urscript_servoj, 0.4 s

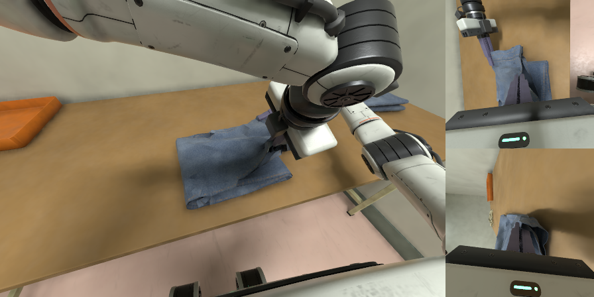R joints 64 35 -32 39 108 -100 7, 594 -245 854, 4 90 -44, -7 -44 -90, 4. L joints 125 -13 -98 91 91 -69 26, 400 -198 929, 50 -22 -84, -87 -19 -46, 3. Torso joints 215. Base. Head -10 46. Camera 149 -14 1185, 68 -12 -72, -17 -98 0
servoj([1.1253, 0.6116, -0.5503, 0.6889, 1.8873, -1.7475, 0.1175]) # right
rq_move(247) # right
servoj([2.1892, -0.2274, -1.7026, 1.5957, 1.5947, -1.2033, 0.4511]) # left
rq_move(249) # left
set_torso([0.215])
set_base([0.000, 0.000, 0.0000])
set_head([-0.1737, 0.8031])

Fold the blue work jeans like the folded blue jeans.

servoj([1.0841, 0.6323, -0.5382, 0.7352, 1.8983, -1.7386, 0.1228]) # right
rq_move(252) # right
servoj([2.1673, -0.2440, -1.6885, 1.5911, 1.5702, -1.2184, 0.4625]) # left
rq_move(255) # left
set_torso([0.216])
set_base([0.000, 0.000, 0.0006])
